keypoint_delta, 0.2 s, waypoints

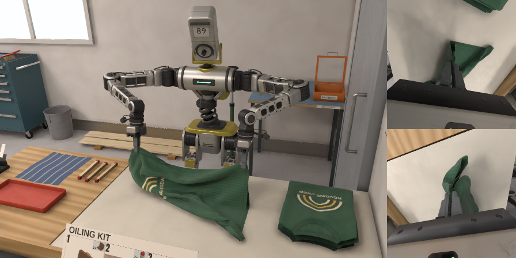R -300 737 1456, -7 98 -19, 32 20 93, 4. L 187 738 1274, -7 98 -18, -31 -20 -93, 5. Base. Camera 1729, -2 40 92, 100 4 0

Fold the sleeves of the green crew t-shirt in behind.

R499460499494494485491496476 L505459491491492476494499483 B500500500
